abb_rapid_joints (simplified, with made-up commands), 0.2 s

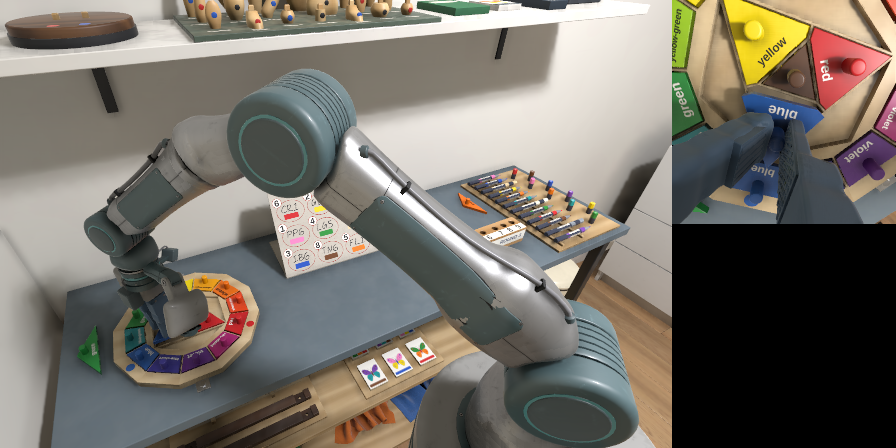R joints -21 48 81 0 54 -78, 627 229 863, -4 -1 -100, -99 -16 4, 11. Torso joints 145. Base. Camera 68 364 1467, 53 -61 -59, -75 -66 1
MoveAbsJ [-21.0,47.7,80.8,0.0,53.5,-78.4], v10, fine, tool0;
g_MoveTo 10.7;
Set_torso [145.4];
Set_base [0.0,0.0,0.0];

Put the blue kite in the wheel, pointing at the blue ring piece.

MoveAbsJ [-20.9,48.0,80.9,0.1,53.1,-76.1], v10, fine, tool0;
g_MoveTo 8.2;
Set_base [0.0,0.1,0.0];
